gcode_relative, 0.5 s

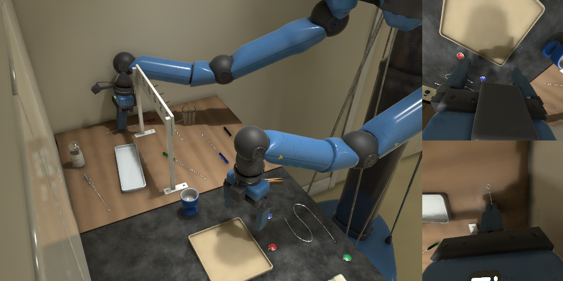R 609 -640 17, 24 2 -97, -31 -94 -10, 0. L 636 -50 66, 0 0 -100, 0 -100 0, 94. Base. Camera 1152 336 796, -56 -55 -62, -71 71 1

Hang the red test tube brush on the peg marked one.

T1 G91 G1 X-0.4 Y0.4 Z21.4 A0.0 B0.0 C0.0 S0.3
